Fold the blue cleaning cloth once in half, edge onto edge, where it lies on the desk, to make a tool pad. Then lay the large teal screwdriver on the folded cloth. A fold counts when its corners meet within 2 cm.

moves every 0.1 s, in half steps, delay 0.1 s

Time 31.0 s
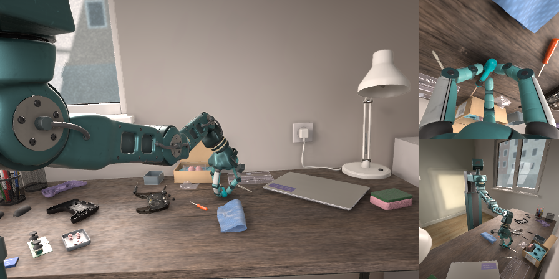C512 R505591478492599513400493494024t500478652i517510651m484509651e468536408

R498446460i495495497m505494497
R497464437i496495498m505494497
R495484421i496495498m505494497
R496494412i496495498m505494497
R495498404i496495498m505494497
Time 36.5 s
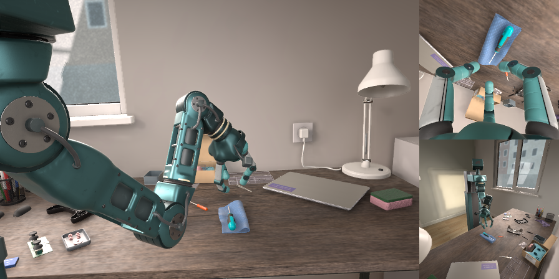C512 R510569434508594534401504511043t500470653i526515652m474515652e470570384

hold
hold
hold
hold
hold
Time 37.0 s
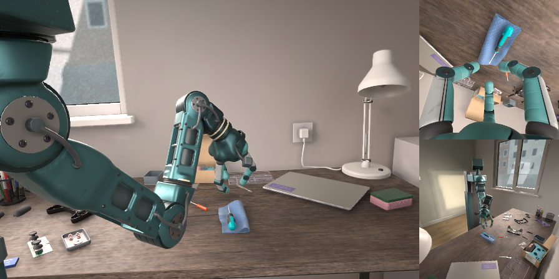C512 R510569433508594534401504511043t500470653i526515652m474515652e470570384

done
